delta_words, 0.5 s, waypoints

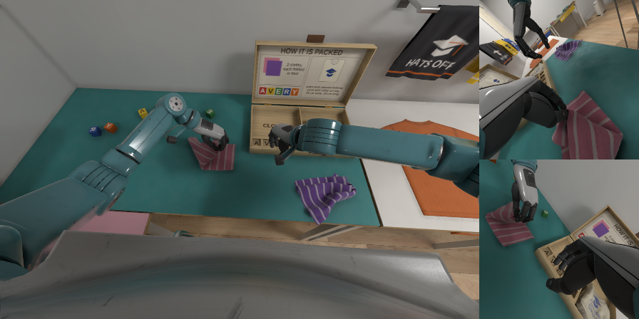R 122 495 322, -1 100 0, -30 0 96, 31, tips 15 24 125, 22 70 125, 4 70 125. L -83 567 379, 8 100 -1, -100 8 3, 0, tips 16 -43 122, 21 -56 125, 4 -54 123. Base. Head 3 60. Camera 1418, 0 87 50, 100 0 0

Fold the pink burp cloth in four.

R right 0 close 1t500500500i500500500m500500500 L right 19 down 27 near 1 tipright 1t501491497i500508497m500499499 B500500500 E499498
